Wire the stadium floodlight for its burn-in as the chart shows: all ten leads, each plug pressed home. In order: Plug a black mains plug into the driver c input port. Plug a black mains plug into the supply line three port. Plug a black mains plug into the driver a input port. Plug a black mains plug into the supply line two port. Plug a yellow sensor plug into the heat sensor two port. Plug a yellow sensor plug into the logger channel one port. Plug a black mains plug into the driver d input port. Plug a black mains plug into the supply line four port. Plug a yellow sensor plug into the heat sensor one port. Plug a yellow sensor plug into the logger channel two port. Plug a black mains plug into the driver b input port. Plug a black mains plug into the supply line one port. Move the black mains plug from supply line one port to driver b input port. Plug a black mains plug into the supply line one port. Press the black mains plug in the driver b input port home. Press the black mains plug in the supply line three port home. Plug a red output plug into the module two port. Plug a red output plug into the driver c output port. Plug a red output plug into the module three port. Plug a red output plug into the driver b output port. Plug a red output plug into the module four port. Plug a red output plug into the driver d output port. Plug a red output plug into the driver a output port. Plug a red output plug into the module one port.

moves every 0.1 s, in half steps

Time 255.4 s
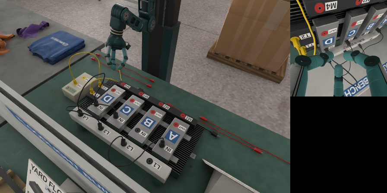C547 R468641428502567426543432440023t500480652i517510653m483510652e505624508

R516530543535442527500
R514532549537440523500
R510534552539440520500
R506536558541442518500
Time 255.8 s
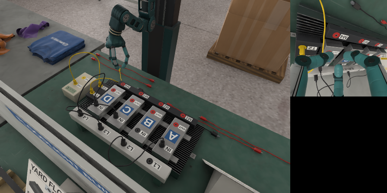C547 R470649439516585450576457451023t500479652i517510653m483510652e505624508

R504534560543442516500
R503534564546442512500
R501532566548444510500
R499532566548444506500
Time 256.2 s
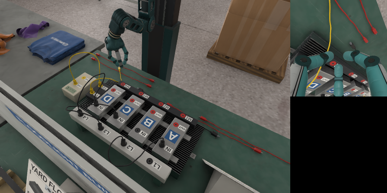C547 R471655452521596483593475472023t500479652i517510653m483510652e505624508

R497532564550444502500
R496530558548450500500
R497520536530468499500
R497508514512488500500
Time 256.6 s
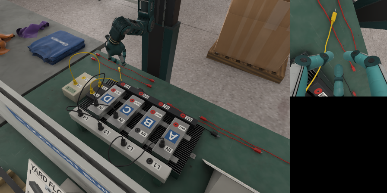C547 R470661464520596520598480498023t500479652i517510653m483510652e504624507

R500500502
hold
R500502502502496500500
R497516520520478499500
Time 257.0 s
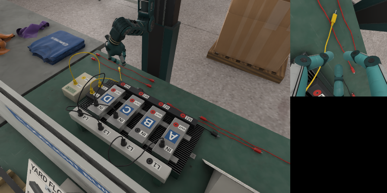C547 R470662465519595523598480501023t500479652i517510653m483510652e504624507

R492530540540460496500
R488540544550450494500
R488544540552448494500
R489552532550448496500
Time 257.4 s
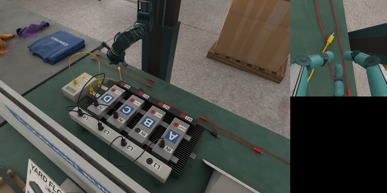C547 R467670475507579560592472526023t500479652i517510653m483510652e503624506

R489558526548450496500
R491558520540456498500
R493554516530464499500
R493548514518476499500
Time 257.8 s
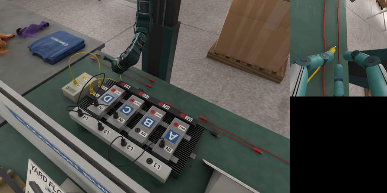C547 R465679479489561578583462542023t500479652i517510653m483510652e502624504

R495538514510486498500
R498522510
R500508504
hold
hold
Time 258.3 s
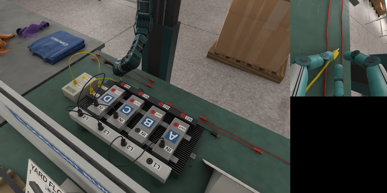C547 R464685481484558580580459545023t500479652i517510653m483510652e502624504

R500514510500500500500
R497528518500498500500
R495534522
R495528518
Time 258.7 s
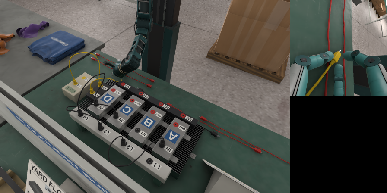C547 R463689484484558580579459545023t500479652i517510653m483510652e502624505

R498516512
R502510510t500501501i497498500m502499500
Rt500503501i495497500m503498501
hold
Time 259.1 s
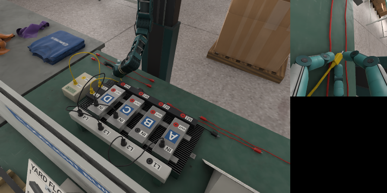C547 R463690484483558580579460546019t500482652i515509653m485509652e503624505

Rt500497501i495497500m504498501
Ri495497500m499501500
Ri495497500
Ri495497499
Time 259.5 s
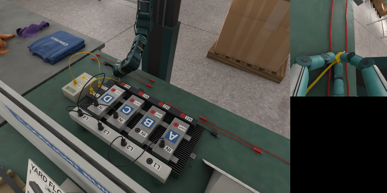C547 R463690484482558580579460546012t500483651i510506653m487508652e503624505

Ri494497499
Ri495497500
Ri496497500
Rt500498501i498499499m501499500
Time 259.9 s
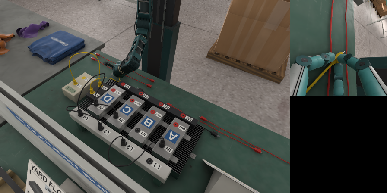C547 R463690484482558580579461546009t500483651i505503653m486508652e503624505

Rt500502500i494496496m506497498
Rt500503499i493496494m507496497
R506502506i493496495
R506494502
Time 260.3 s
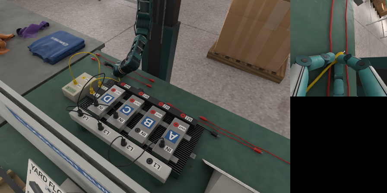C547 R463690484483558580579460546006t500483651i504502651m489506651e503624505

R506482496
R507472486
R505468480t500502500
R503472480t500502500i496498498m504498498
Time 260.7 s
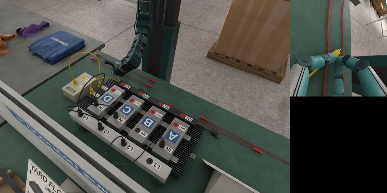C547 R464685482483558580579460546001t500485650i501500650m490506650e502624505

R503482486t500500502i500500503m501500502
Rt500501502i503502503
R500498500t500502502
Rt500504500m505497499
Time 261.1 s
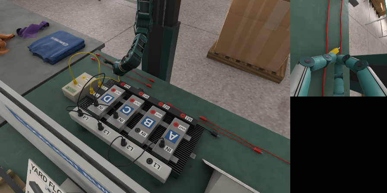C547 R464683480484558580579459546004t500486653i503502653m489506653e502624504

Rt500505500m506497499
Rt500506500
Rm506497499
R500498500498502500500t500500499i505503499m499500499
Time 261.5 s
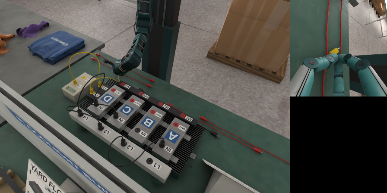C547 R464683480484558580579459546000t500490654i505503654m492505654e502624504

R502484500492516504500t500493499i509505499m494503499
R506468502486532509500t500488499i513507499m489506499
R506456504478548511500t500487500i513507500m488507500
R506452508474558511500
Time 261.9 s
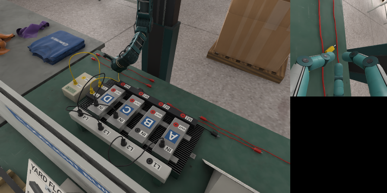C547 R466678480497565576589467532022t500480653i516510652m484509652e503624505

R502454512472564511500
R497462518474566509500
R491474522474566507500
R485484523474566507500
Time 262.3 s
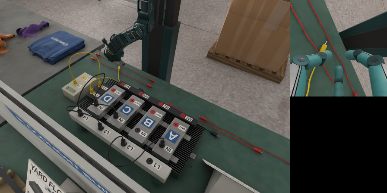C547 R466670483524580555597476493032t500476653i521512653m479512653e504624506

R481496525474568507500
R481504525476568507500
R481512525476566507500
R481516523476566507500
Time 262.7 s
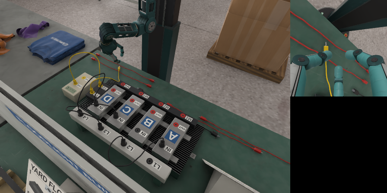C547 R463670487539588527587475457032t500476653i521512653m479512653e506624506

R481520519478568507500
R483520515480568507500
R484520511482568507500
R482518509482568507500
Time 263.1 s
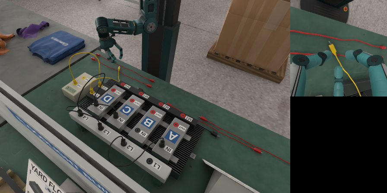C547 R459675490538592488553468422032t500476653i521512653m479512653e508624506

R482516507482570507500
R482514507482570505500
R482512507484570505500
R482510507486570503500
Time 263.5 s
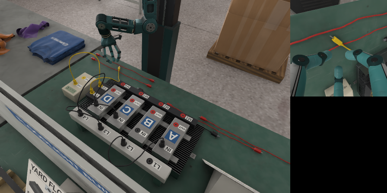C547 R454678490520589460511457410032t500476653i521512653m479512653e510624504

R482510505486570503500
R482508507486572501500
R484506509488572500500
R484504509488572498500
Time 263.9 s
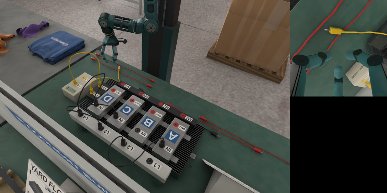C547 R449679492495585447467449421032t500476653i521512653m479512653e512624503

R488502510486572495500
R490502512486572495500
R492500512488570494500
R496500512486570491500
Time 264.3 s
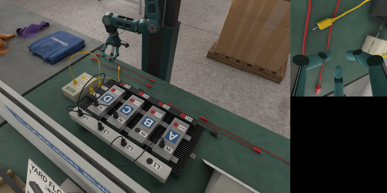C547 R446680494470580449431445453032t500476653i521512653m479512653e516623501

R500500512486570489500
R504502510484570487500
R508502506484570487500
R512502504483570485500
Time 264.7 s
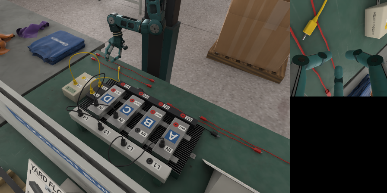C547 R446680496453579460414449499032t500476653i521512653m479512653e520622497

R516500501481568483500
R516500499481564483500
R512500498488540490500
R504500500496516496500
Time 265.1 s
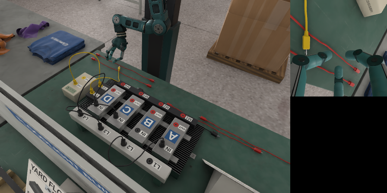C547 R449680496447580472418460541032t500476653i521512653m479512653e525621493

R500500500
hold
R502500500498502500500
R508500496490526494500
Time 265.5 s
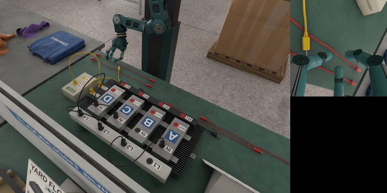C547 R449680496447580472418461542032t500476653i521512653m479512653e526620493

R518498491481552485500
R523498487477564479500
R523498485475564479500
R521498485473564479500
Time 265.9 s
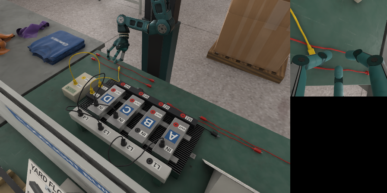C547 R453680494448584482439479577032t500476653i521512653m479512653e531618489

R521496487473564479500
R517498487473564477500
R516498489471564475500
R514500491471562473500
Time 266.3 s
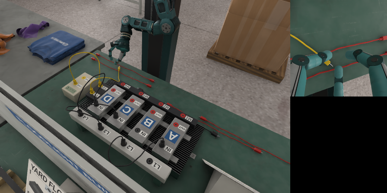C547 R457679492456589487479504598032t500476653i521512653m479512653e535615485

R514500493471560471500
R512500492471556467500
R510498494473554467500
R508500496475546469500
